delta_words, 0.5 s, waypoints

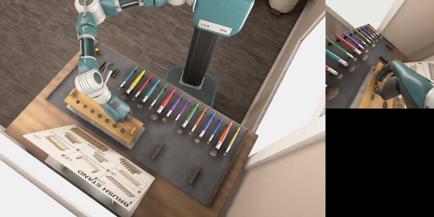R -111 977 368, -1 100 0, 85 0 -53, 18, tips 15 31 124, 23 64 126, 6 64 125, -10 40 66, -21 39 60. Base. Camera 1083, 5 92 38, 100 -6 0

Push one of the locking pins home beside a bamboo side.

R down 2 close 10t500505501i500494500m500495500l500500500 B500500500
